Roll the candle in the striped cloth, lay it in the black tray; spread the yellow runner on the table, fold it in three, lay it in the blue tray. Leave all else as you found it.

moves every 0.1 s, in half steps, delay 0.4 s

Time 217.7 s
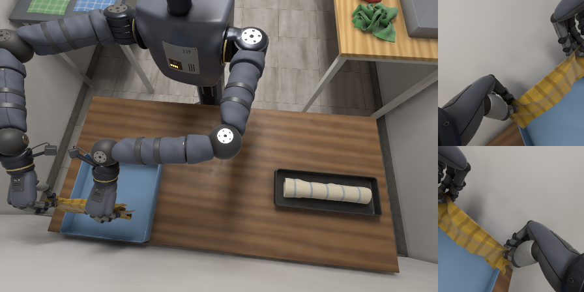C571 R365667259502596472507472404000t518534625i523549625m503548626r488547622l472549610e340622372 L412667254492596473526528592001t515465625i518448626m505450625r488453622l472451610e503632298

hold
hold
hold
hold
hold
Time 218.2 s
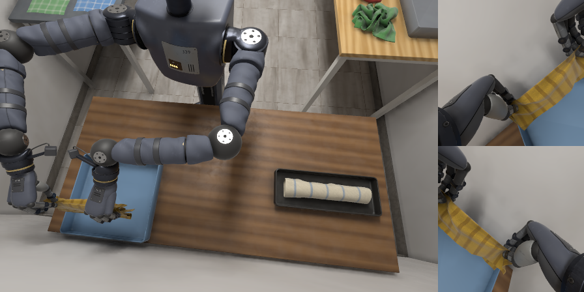C571 R365667258502596472507472404000t518534625i523549625m503548626r488547622l472549610e340622372 L411668253492596473526528592001t515465625i518448626m505450625r488453622l472451610e502632297

hold
hold
hold
hold
hold
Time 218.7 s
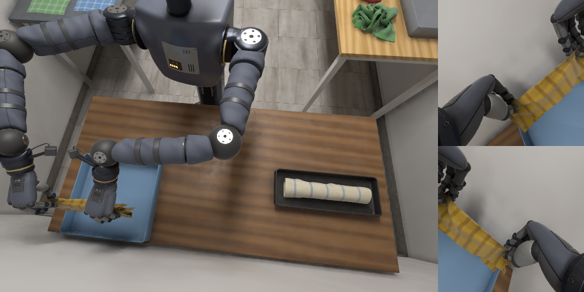C571 R364667258502596472507472404000t518534625i523549625m503548626r488547622l472549610e340622372 L411668253492596473526528592001t515465625i518448626m505450625r488453622l472451610e502632297

hold
hold
hold
hold
hold
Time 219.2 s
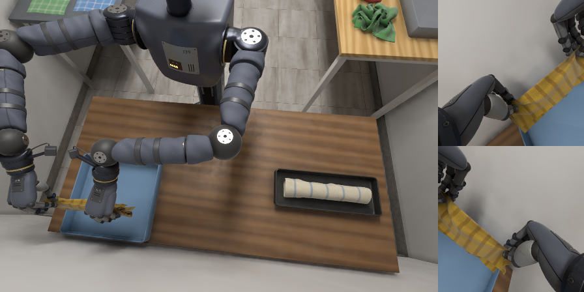C571 R364667258502596473507472404000t518534625i523549625m503548626r488547622l472549610e340622372 L411668253492596473526528592001t515465625i518448626m505450625r488453622l472451610e502632297

hold
hold
hold
hold
hold
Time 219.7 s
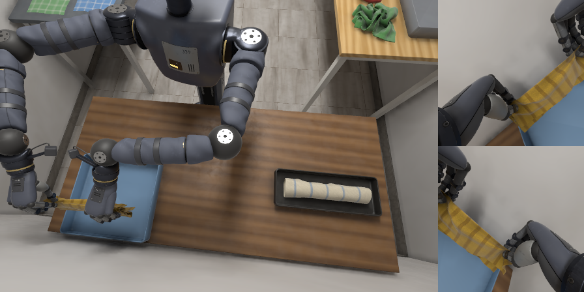C571 R364667258502596473507472404000t518534625i523549625m503548626r488547622l472549610e340622372 L411668253492596473526528592001t515465625i518448626m505450625r488453622l472451610e502632297

R500514493 L501514494
R502530485 L503530486
R503554472 L504554473
R504570465500498500500 L505570466500498500500
R504578469503498501500 L504576469502498499500
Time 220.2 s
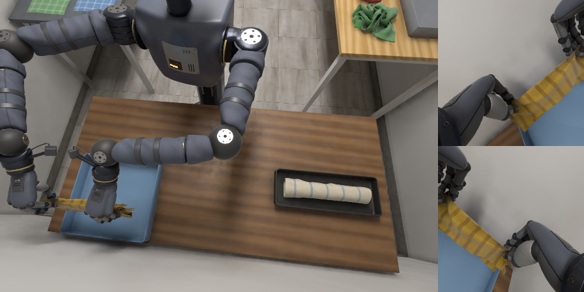C571 R364668258502596472507472404000t518534625i523549625m503548626r488547622l472549610e340622371 L411668253492596473526528592001t515465625i518448626m505450625r488453622l472451610e502633297

R503574479506498501500 L504572481506498498500e490530504
R502564499510500501500 L503564501511500498500e498524504
R503552519514500500500 L503552519515500498500e495522503
R504538540520500502500 L505538542520500494500e497516502
R506526553524500504500 L505524556523500492500e498506501
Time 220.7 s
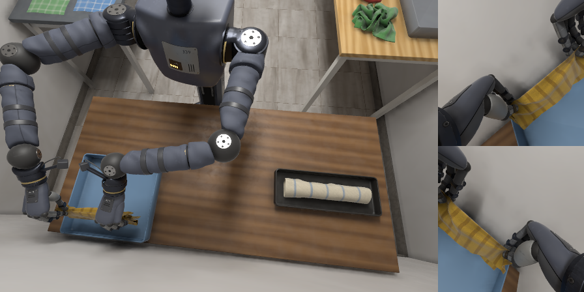C571 R365684251502597474508474404000t518534625i523549625m503548626r488547622l472549610e345630362 L412685246493597475526526593001t515465625i518448626m505450625r488453622l472451610e501642298

R506522562524500504500 L505522563522500493500e500506500
R506524562523500502500 L505524561520500494500e503510501
R505528561519500500500 L506530558518500495500e501516502
R505534556514500500500 L507534555517500496500e501516502
R505538544511500502500 L505538544512500497500
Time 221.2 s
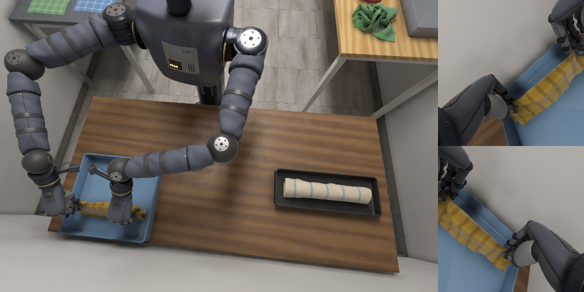C571 R366696260500600491508491401000t518533625i523549625m503548626r488547622l472549610e344630364 L413696256498600492526509596001t515465625i518448626m505450625r488453622l472451610e501646299

R502538529508500502500 L502538529
R501536509502500499500 L501536509500500500500
R499534491494500499500 L502534492494500502500
R498532482488500500500 L501530483489500502500
R498526482486500500500 L501528483488500503500
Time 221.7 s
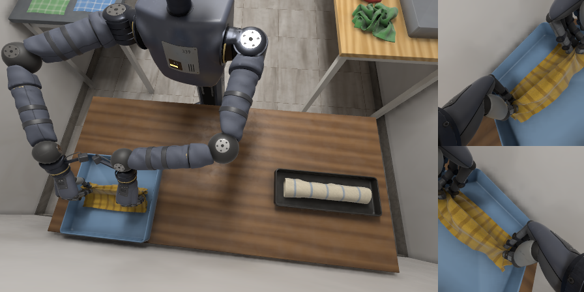C571 R368705275499600505508505400000t518533625i523549625m503548626r488547622l472549610e341631369 L414705270501600505526494596001t515465625i518449626m505450625r488453622l472451610e501650299

R498520489487500499500 L500520488488500503500
R498516494492500498500 L500514493492500503500
hold
hold
hold
